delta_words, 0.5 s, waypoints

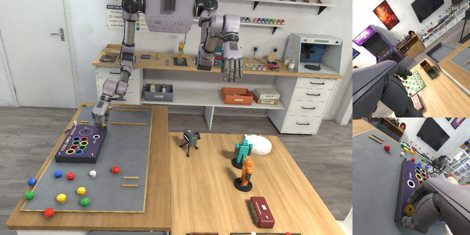R -364 773 1255, -1 100 1, -35 1 -94, 30, tips 15 25 124, 22 70 126, 5 69 125, -11 40 66, -27 38 59. L 238 361 1064, 0 100 0, -1 0 100, 96, tips 15 12 123, 26 -105 124, 5 -106 125, -16 -106 122, -40 -102 103. Base. Camera 1723, 3 48 87, 100 -7 0

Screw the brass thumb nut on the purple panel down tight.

R left 1 up 1 ccw 60 tipright 1 close 1t500500500i500499500m500500500r500500500l500500500 L right 0 tipaway 0 B500500500
